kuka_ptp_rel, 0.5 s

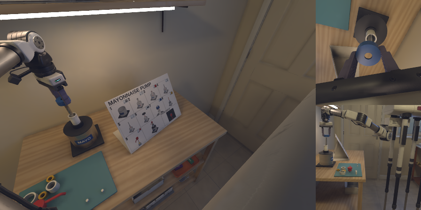R joints -43 114 89 74 67 97 -149, 822 31 302, 0 -1 -100, 90 44 0, 48. Torso joints 687. Base. Camera 239 -49 638, 62 -44 -65, -58 -82 0

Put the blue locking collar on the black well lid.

PTP_REL {A1 -0.46, A2 -1.41, A3 1.05, A4 1.39, A5 1.00, A6 -1.82, A7 -0.27}
GRIP(38.2)
